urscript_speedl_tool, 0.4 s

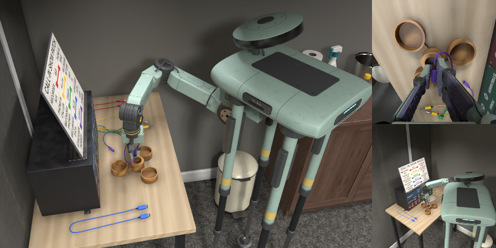R -184 1045 1107, -1 99 17, -100 0 -5, 11. Base. Camera 1154, 2 62 78, 100 -3 0

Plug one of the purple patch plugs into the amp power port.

speedl(in_tool([-0.011, 0.074, 0.018, -0.26, 0.02, -1.52]), a=5)
rq_move(255)
set_base([0.000, 0.000, 0.000])
